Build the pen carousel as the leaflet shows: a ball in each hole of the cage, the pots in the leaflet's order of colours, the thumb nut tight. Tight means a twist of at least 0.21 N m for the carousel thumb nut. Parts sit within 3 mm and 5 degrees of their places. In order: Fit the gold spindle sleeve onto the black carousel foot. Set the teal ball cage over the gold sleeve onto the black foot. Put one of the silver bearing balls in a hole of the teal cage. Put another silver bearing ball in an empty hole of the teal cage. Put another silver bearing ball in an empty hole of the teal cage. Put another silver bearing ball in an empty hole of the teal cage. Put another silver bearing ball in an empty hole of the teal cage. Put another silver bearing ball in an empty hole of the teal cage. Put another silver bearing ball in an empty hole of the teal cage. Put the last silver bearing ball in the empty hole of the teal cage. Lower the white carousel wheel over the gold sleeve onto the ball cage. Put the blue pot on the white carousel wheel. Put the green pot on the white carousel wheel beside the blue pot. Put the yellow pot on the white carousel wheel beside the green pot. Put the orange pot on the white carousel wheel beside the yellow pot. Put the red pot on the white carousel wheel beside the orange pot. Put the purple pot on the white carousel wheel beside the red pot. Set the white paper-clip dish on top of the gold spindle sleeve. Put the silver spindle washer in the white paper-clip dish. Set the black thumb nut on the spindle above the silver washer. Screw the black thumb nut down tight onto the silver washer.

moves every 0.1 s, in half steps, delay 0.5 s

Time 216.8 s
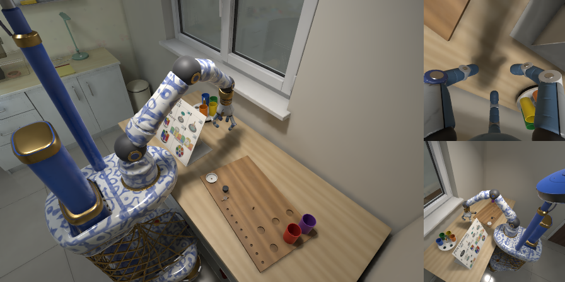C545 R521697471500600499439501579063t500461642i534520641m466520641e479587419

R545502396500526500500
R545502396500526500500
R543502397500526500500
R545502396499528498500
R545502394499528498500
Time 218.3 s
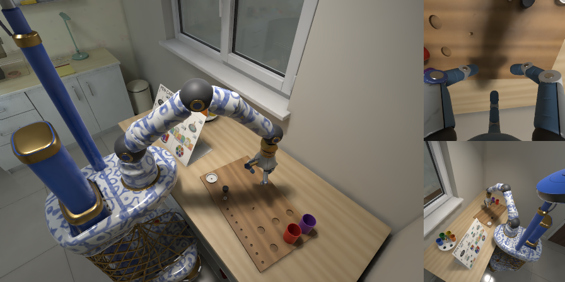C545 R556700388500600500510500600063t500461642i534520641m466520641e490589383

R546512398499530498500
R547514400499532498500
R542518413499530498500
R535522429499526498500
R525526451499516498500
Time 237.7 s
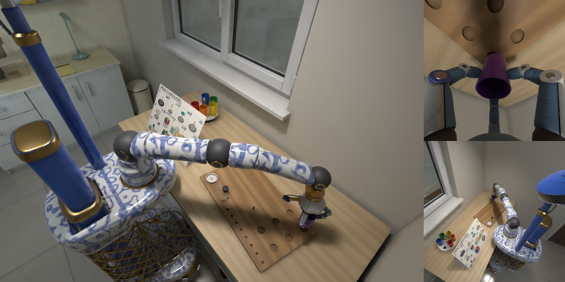C545 R593708353517599496567491574047t500467636i527515633m473515633e503633372

B501559500
B501556500
B500552500
B500545500
B501535500
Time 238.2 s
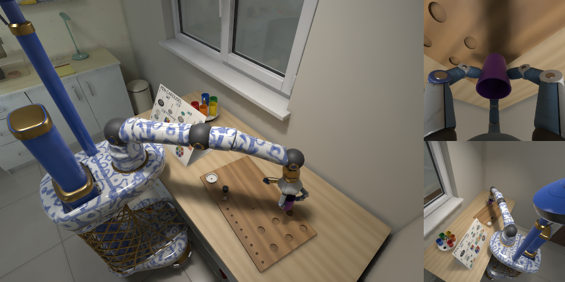C545 R576708375517598496567491574047t500468635i527515633m473515633e486633394

B501525500
B500514500
hold
hold
hold
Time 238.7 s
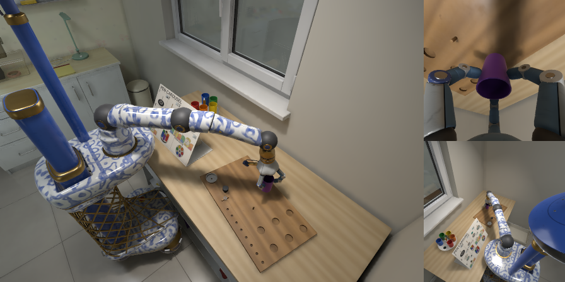C545 R560708395517598496567491574047t500468635i527516633m473516633e471633413

Rt500506497m508498498
hold
hold
R496486510
R490474524
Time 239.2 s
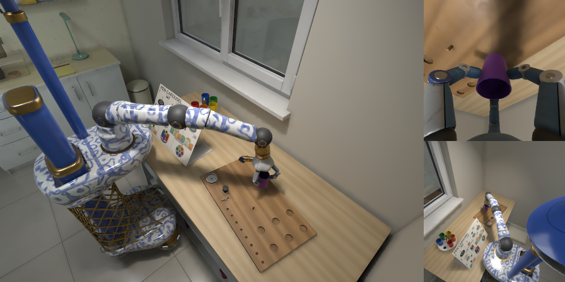C545 R558708397517598496567491574047t500468635i527516633m473516633e469633416

R481464547
R471460571497500499500
R462460590
R458462596
R458464600498502501500
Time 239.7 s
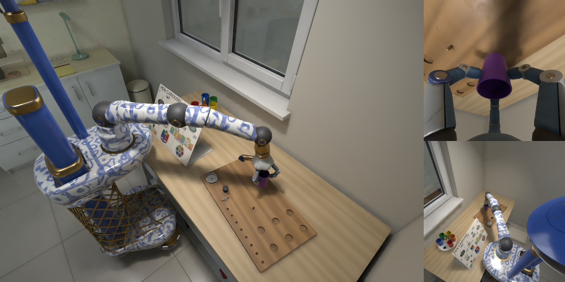C545 R557706399517598496567491574047t500468635i527516633m473517634e468627417

R457464598
R456464601498500501500
R456466597
R454468597500500500500
R453468596
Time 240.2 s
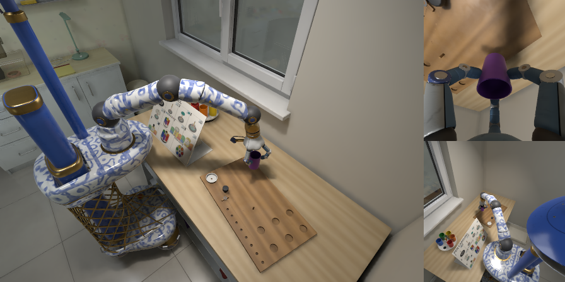C545 R548696422519598494567492574047t500468635i527516633m473517634e461603428

R452468596498502501500
R450468597
R450470597498500501500
R449472595498500501500
R447472596
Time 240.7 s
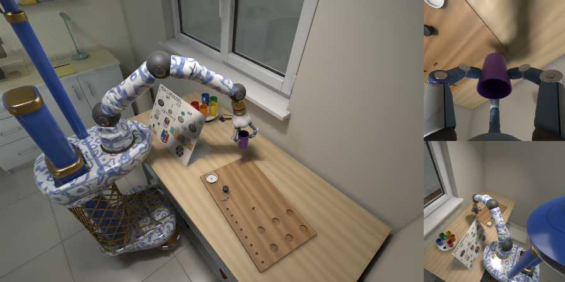C545 R536687448520598493567492573047t500468635i527516633m473517634e451589441

R445474597498500501500
R444476595497500499500
R444478595
R444476595
R444476593500502500500
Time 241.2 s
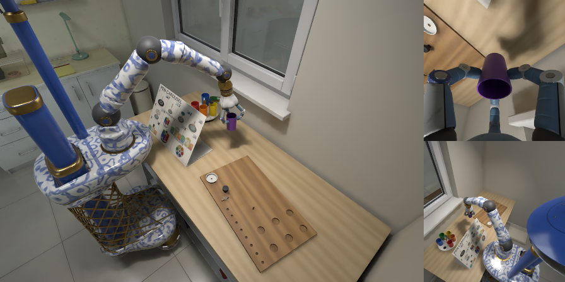C545 R523679473520598491568493573047t500468635i527516633m473517634e441582453

R444478593497502499500
R442480594
R441480592
R441480592500500500500
R441482592499500498500
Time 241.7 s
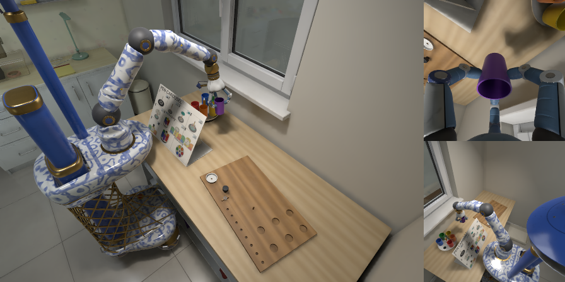C545 R508673498521597489568493573047t500468635i527516633m473517634e432578464

R442484594497500499500
R439488593
R440492595497502499500
R440504595
R446518592i491496496m507496498
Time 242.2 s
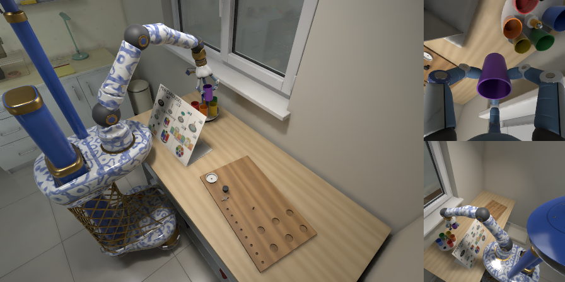C545 R492667523522597488569494572047t500468635i527516633m473517634e426580474

R456544581499500498500
R468570568
R481594547499500498500
R492604527
R497606514
